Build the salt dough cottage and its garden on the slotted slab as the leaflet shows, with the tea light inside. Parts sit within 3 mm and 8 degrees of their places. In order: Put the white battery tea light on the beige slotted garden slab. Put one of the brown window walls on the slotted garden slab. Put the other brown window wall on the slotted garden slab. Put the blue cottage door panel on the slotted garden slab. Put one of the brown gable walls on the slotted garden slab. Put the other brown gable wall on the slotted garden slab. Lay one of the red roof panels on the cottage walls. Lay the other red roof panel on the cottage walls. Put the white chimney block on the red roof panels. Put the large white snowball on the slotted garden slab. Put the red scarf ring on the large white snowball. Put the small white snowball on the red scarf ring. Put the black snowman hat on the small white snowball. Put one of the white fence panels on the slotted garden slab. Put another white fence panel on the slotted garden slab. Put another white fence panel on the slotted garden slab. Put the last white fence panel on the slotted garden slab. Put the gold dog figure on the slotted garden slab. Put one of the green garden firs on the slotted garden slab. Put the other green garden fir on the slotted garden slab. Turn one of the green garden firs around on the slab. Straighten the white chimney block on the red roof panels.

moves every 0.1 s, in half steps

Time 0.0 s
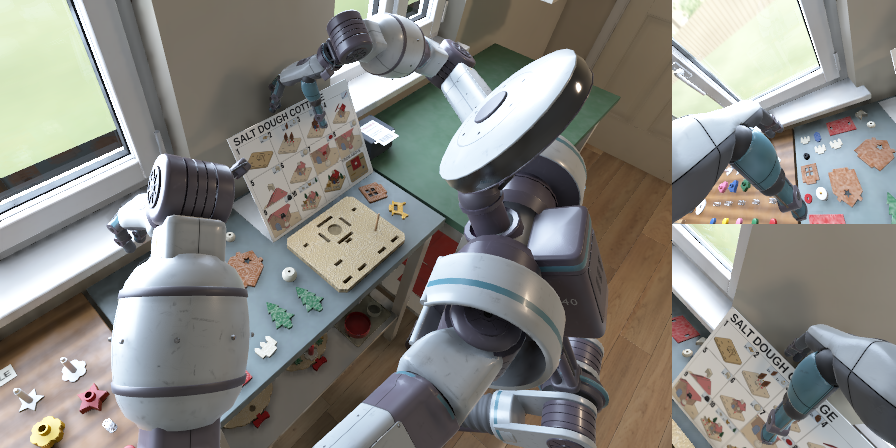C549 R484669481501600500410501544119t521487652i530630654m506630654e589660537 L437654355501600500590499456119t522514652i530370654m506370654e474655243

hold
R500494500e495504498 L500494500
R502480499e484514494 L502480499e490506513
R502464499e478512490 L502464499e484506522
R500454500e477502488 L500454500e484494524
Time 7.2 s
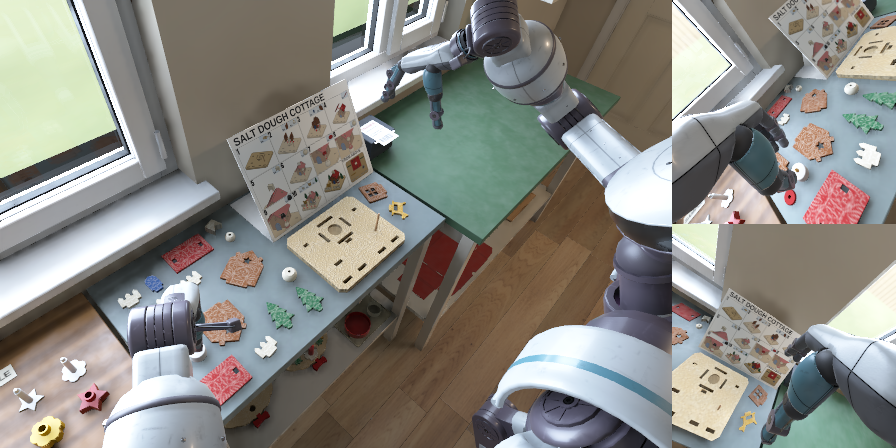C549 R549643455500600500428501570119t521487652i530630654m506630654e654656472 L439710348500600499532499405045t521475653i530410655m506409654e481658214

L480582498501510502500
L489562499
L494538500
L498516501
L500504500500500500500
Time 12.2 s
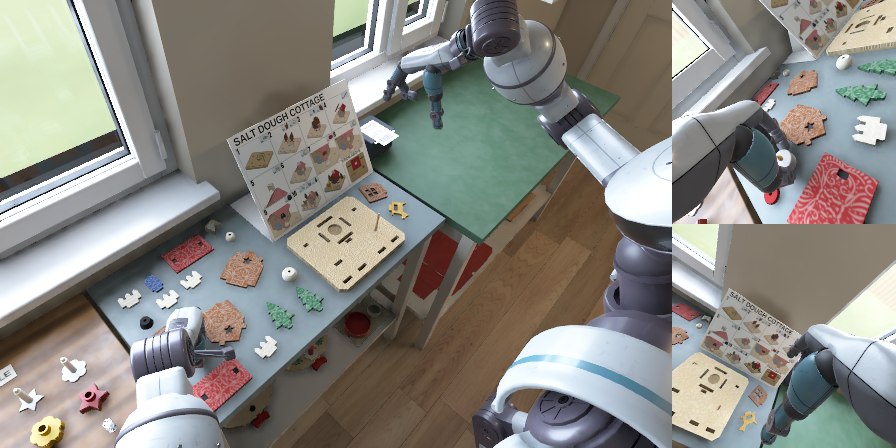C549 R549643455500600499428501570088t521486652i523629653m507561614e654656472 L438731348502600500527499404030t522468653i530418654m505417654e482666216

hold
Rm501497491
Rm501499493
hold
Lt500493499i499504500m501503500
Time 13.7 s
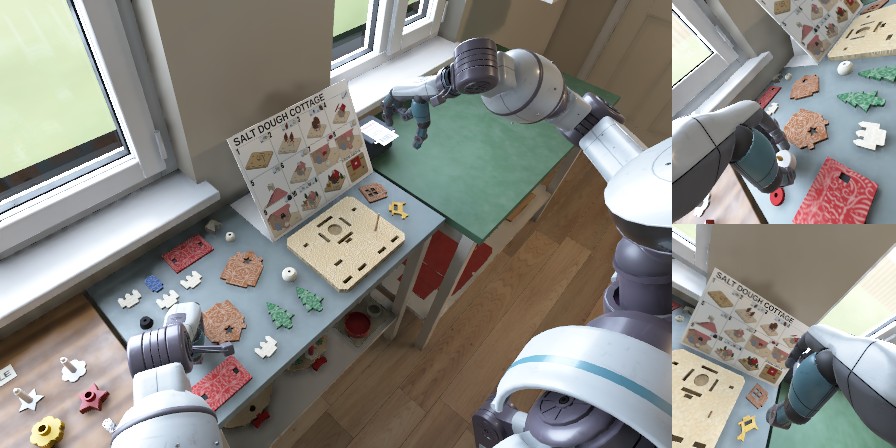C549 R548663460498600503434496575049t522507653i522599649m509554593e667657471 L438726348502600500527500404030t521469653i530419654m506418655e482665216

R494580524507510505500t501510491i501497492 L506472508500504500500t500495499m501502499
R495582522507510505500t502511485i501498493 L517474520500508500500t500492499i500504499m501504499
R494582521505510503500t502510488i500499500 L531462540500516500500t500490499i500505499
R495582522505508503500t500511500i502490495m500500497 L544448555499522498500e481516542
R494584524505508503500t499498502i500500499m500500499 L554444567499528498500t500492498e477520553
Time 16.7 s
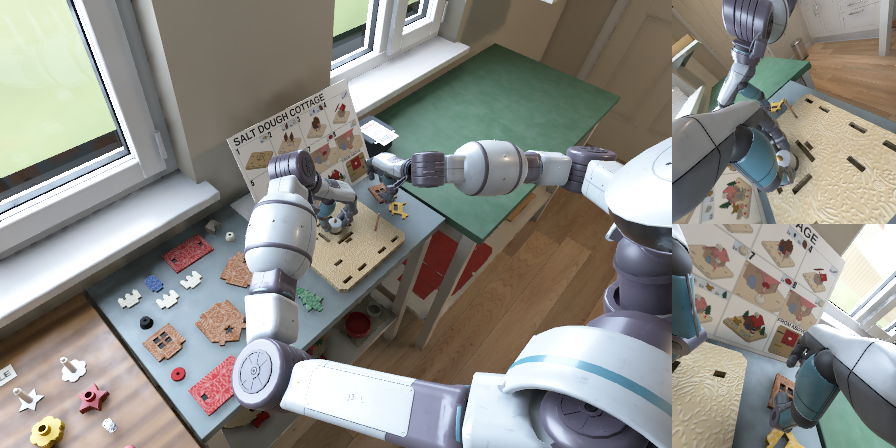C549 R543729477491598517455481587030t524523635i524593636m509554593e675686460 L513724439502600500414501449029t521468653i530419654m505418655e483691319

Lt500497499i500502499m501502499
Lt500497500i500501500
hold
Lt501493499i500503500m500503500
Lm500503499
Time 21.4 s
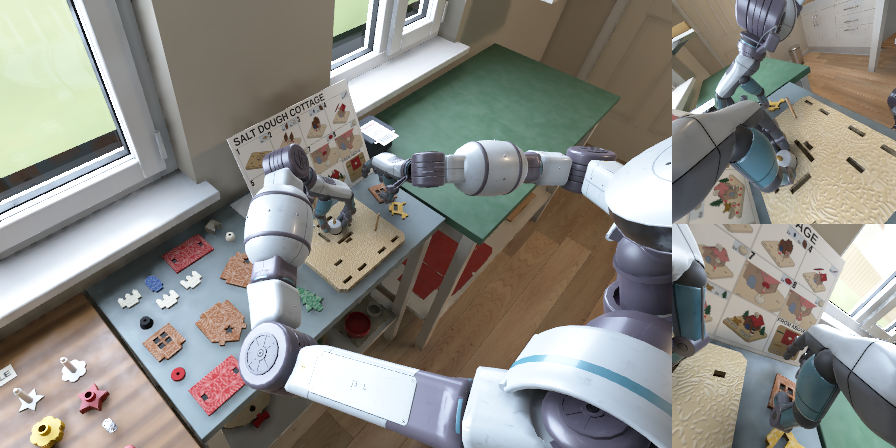C549 R543729477491598517455481587043t524523635i530619654m509554593e675686460 L512726439508599488414501450030t522468653i529418654m506418655e485690326

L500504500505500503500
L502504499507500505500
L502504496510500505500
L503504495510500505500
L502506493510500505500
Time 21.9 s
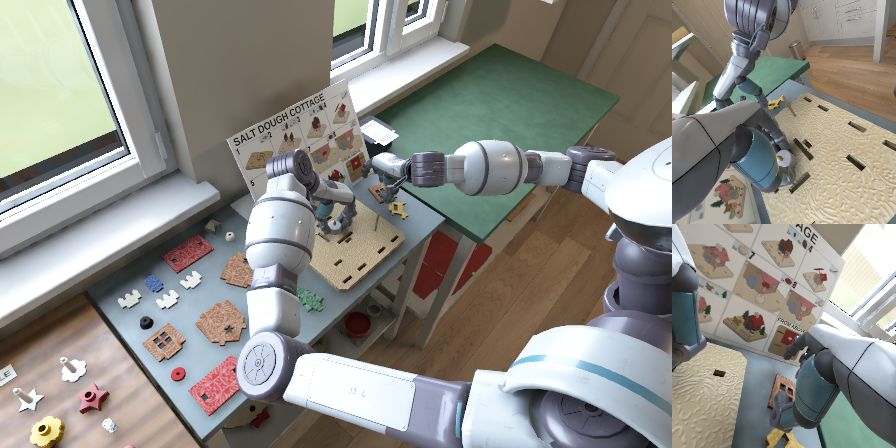C549 R543729477491598517455481587043t524523635i530619654m509554593e675686460 L513727439503600495414500449030t522468653i529418654m506418655e484691322

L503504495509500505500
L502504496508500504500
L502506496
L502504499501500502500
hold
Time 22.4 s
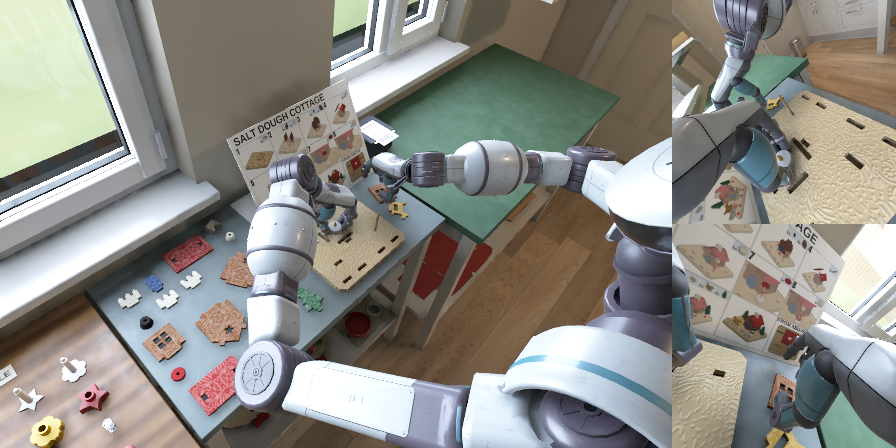C549 R543729477491598517455481587043t524523635i530619654m509554593e676686460 L513728438500600499414500449030t521468653i529418654m506417655e484693319

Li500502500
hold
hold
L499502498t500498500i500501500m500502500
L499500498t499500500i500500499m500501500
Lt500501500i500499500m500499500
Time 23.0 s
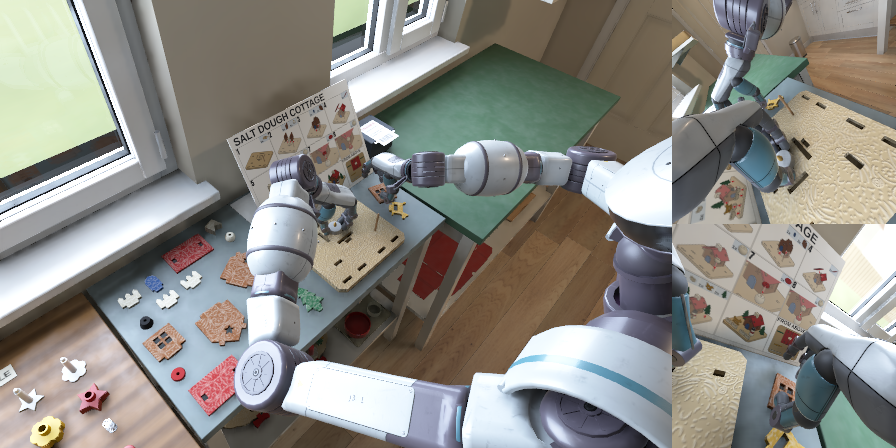C549 R543729477491598517455481587043t524523635i530619654m509554593e675686460 L513727438501600499414500449031t521469653i529418655m506417655e484693318

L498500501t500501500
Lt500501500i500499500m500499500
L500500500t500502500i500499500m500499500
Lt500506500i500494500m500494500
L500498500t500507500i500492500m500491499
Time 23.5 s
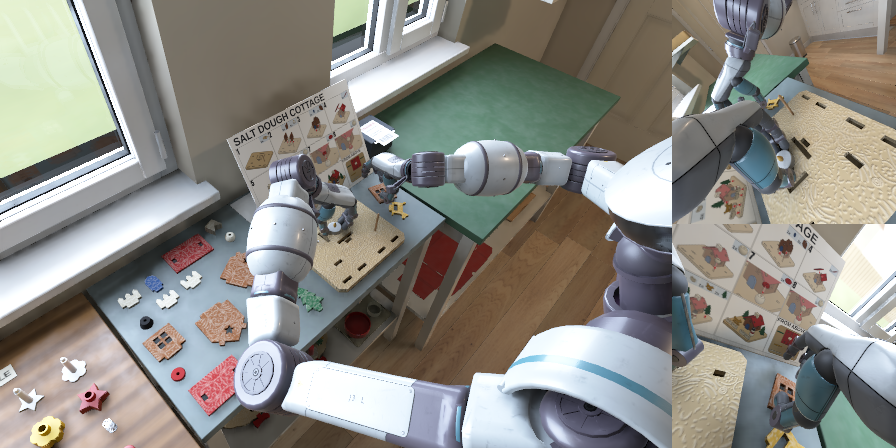C549 R543729477491598517455481587043t524523635i530619654m509554593e675686460 L513727438501600499414500449039t521473653i530414655m506413655e484693319

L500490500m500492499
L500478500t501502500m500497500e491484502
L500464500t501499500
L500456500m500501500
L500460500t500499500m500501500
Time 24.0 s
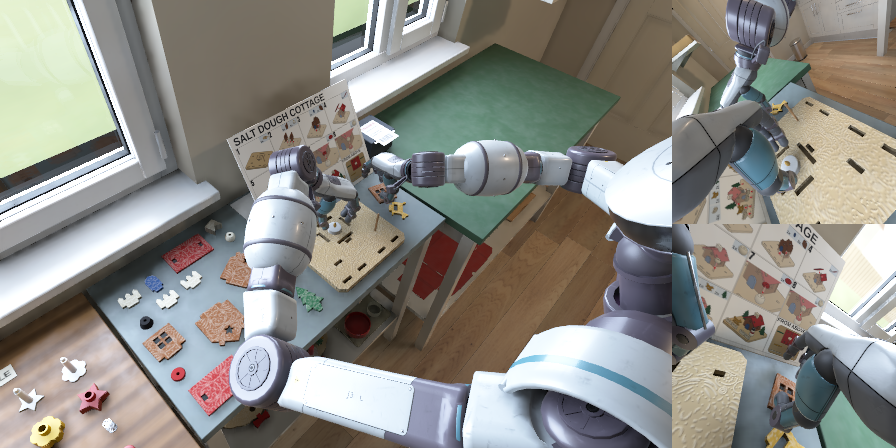C549 R543729477491598517455481587043t524523635i530619654m509554593e675686460 L513720438501600499414500449046t522475653i530409655m506408655e482689319

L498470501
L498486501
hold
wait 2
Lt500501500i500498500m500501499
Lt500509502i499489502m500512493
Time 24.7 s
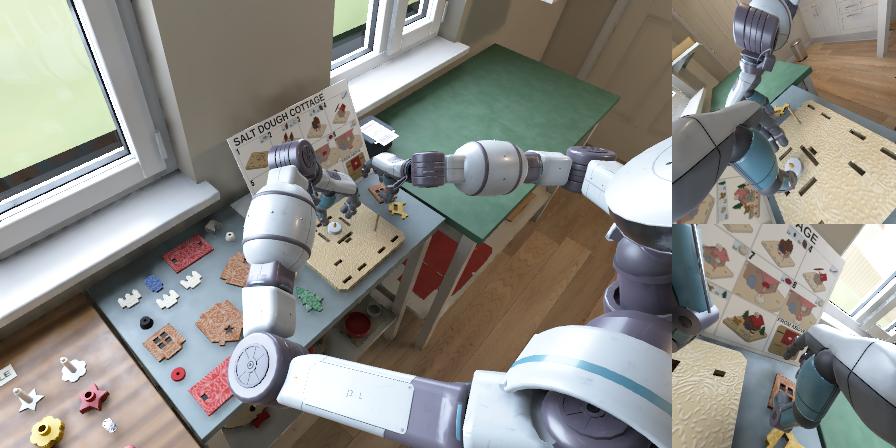C549 R543729477491598517455481587043t524523635i530619654m509554593e675686460 L513717438501600499414500449047t521476653i530408655m506409654e481688320

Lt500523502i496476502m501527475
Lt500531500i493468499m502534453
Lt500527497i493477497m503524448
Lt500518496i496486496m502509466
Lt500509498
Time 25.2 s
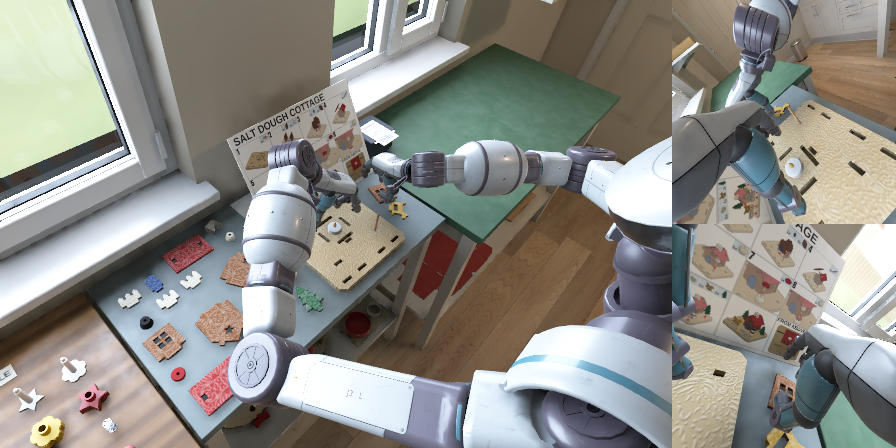C549 R543729477491598517455481587043t524523635i530619654m509554593e675686460 L513717438501600499414500449079t521510653i522376654m508446597e481688320

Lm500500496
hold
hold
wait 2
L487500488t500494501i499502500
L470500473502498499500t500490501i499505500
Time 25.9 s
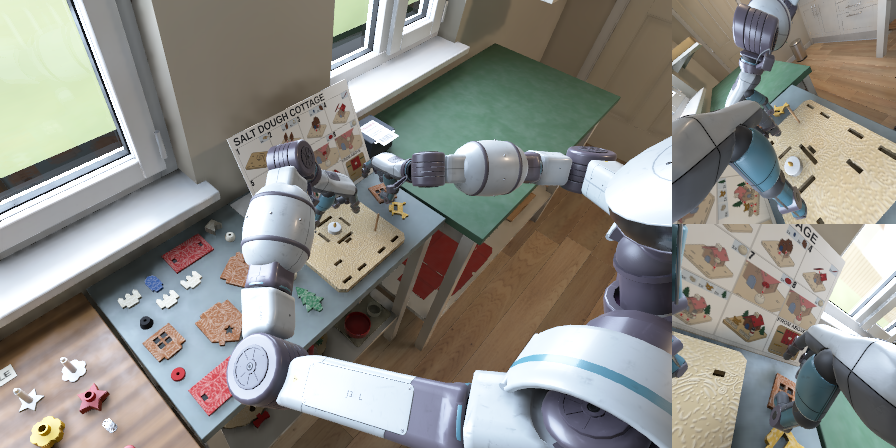C549 R543729477491598517455481587043t524523635i530619654m509554593e676686460 L512717438501600499414500450081t521513652i522376655m508445593e481688319

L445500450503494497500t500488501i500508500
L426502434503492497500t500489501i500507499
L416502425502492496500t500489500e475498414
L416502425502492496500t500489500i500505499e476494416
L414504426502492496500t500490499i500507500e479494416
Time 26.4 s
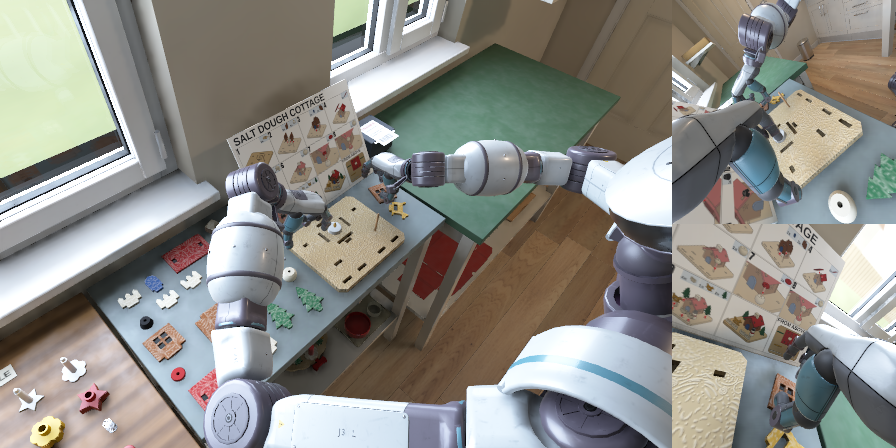C549 R543729477491598517455481587043t524523635i530619654m509554593e676686460 L492717420504600502418504444055t522493653i522389655m508445593e475688300

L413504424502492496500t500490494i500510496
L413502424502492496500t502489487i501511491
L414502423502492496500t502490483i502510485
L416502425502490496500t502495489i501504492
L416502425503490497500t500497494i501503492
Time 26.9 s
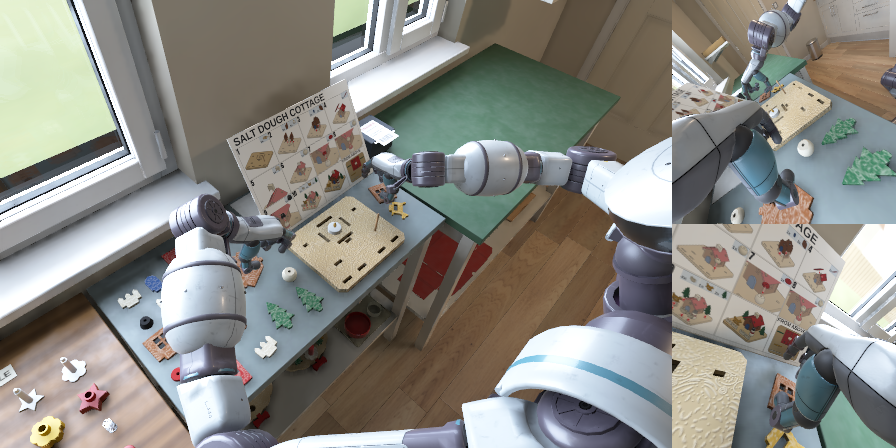C549 R543729477491598517455481587043t524523635i530619654m509554593e676686460 L472718402507600505422509438033t524478637i523404642m508445593e472687280

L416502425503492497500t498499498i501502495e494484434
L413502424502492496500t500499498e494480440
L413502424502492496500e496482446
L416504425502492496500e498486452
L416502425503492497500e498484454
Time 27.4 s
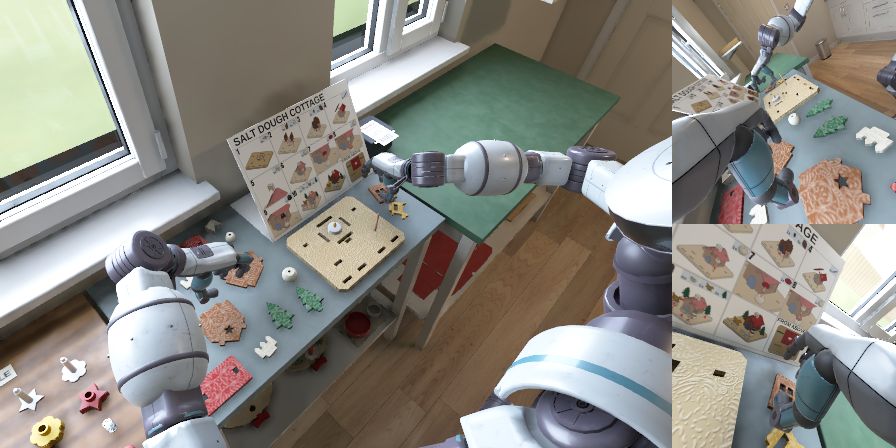C549 R543729477491598517455481587043t524523635i530619654m509554593e676686460 L447719381511599509428514432030t524477635i524407637m508445593e471683265

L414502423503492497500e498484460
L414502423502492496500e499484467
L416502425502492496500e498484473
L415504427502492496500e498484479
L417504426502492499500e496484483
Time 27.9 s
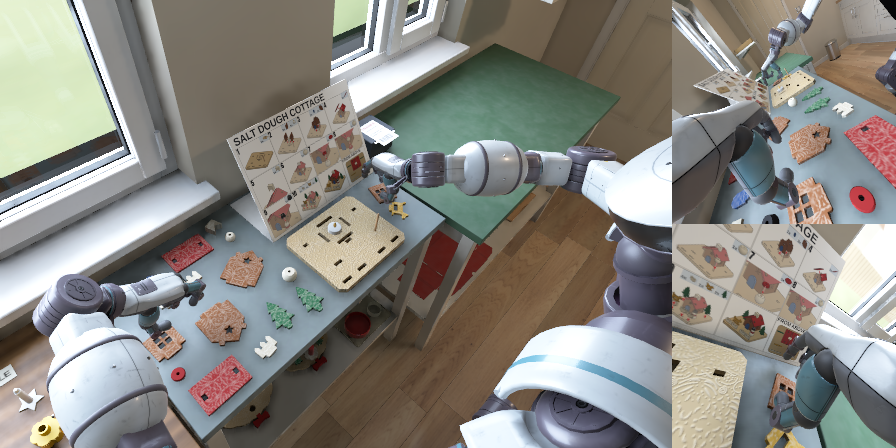C549 R543729477491598517455481587043t524523635i530619654m509554593e676686460 L428719364514598513433519428030t524477635i524407637m508445593e471679257

L423510434502492499500e497486490
L437518443502494499500
L463528466
L487528488
L501520502
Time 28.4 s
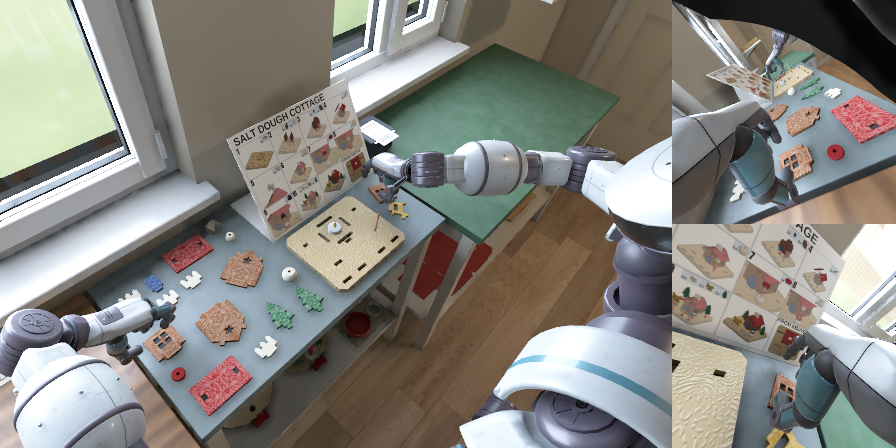C549 R543729477491598517455481587043t524523635i530619654m509554593e676686460 L414725352515598515437521426031t524477635i524407637m508446593e471678256

hold
hold
hold
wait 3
Li505508504
hold
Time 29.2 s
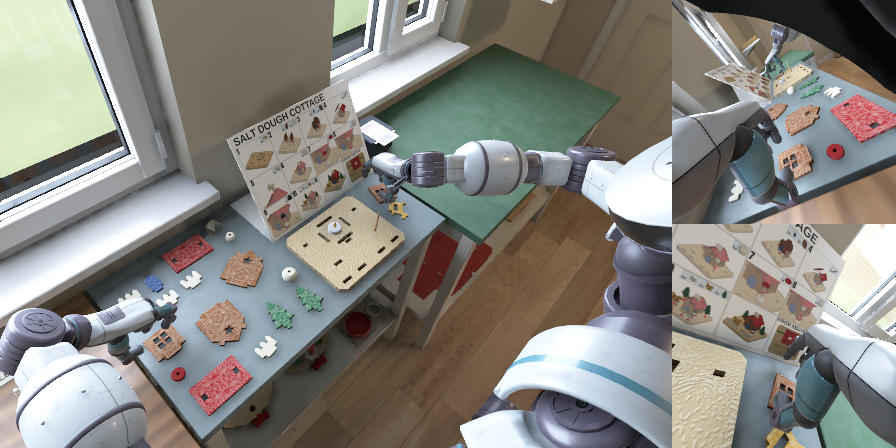C549 R543729477491598517455481587043t524523635i530619654m509554593e675686460 L415725352514598515436520426030t524477635i525408638m508446593e471679256

hold
Li502500503
Li501498503
Li500497503
Li500497503
Li500496503
Li500496503
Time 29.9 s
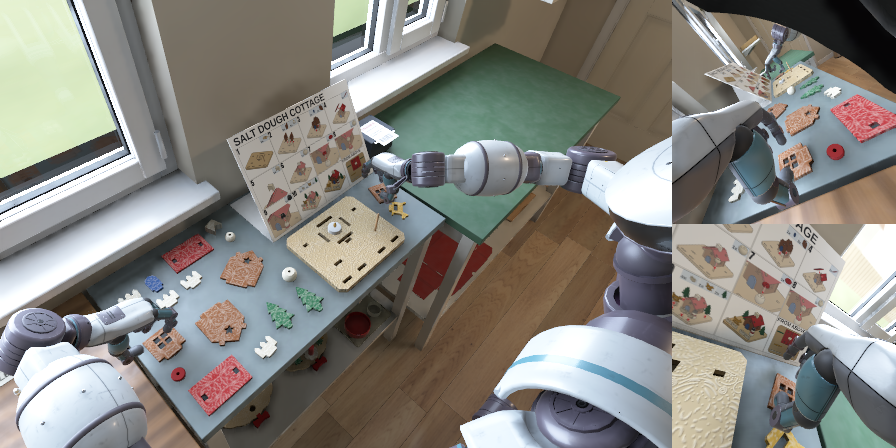C549 R543729477491598517455481587043t524523635i530619654m509554593e675686460 L415725352514598515436520426029t524477635i530409646m508446593e471679256

Li500496503
Li500496503
Li500496502
Li500495502
Li500495502
Li500496502
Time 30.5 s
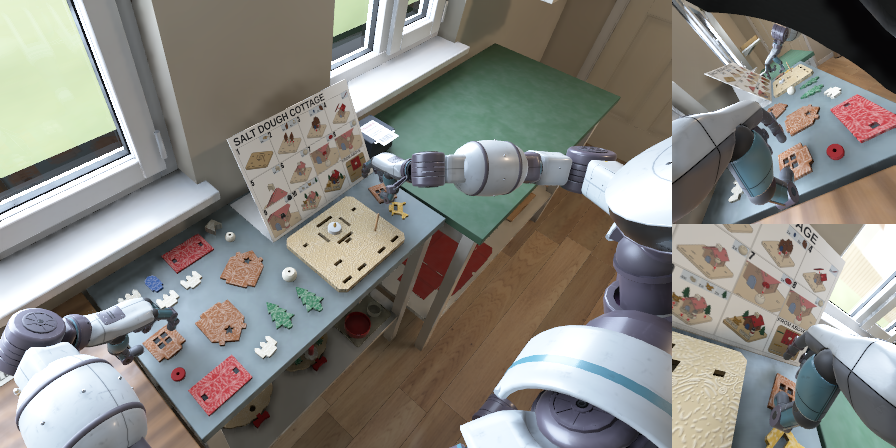C549 R543729477491598517455481587043t524523635i530619654m509554593e675686460 L415725352514598515436520426034t524477635i530400650m508446593e471679256

Li500496502
Li500495502
Li500495501
Li500495501
Li500495501
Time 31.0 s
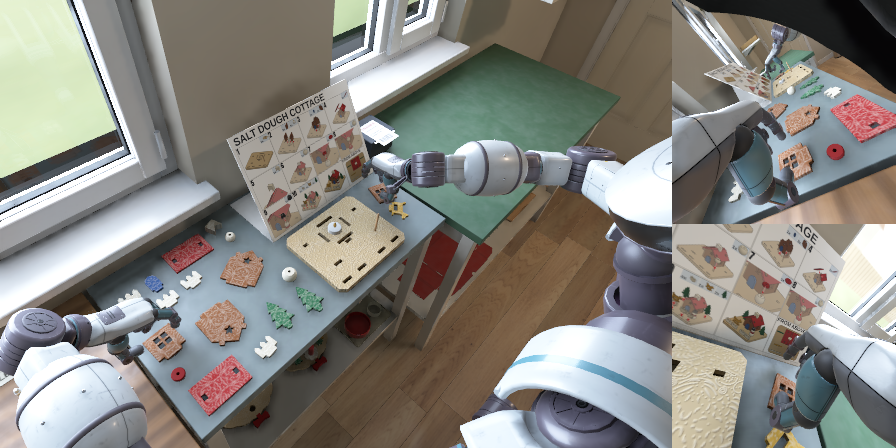C549 R543729477491598517455481587043t524523635i530619654m509554593e675686460 L415725352514598515436520426038t524477635i530392653m508446593e471679256

Li500495501
Li500495501
Li500495501
Li500495500
Li500496500
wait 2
L500506500499498498500
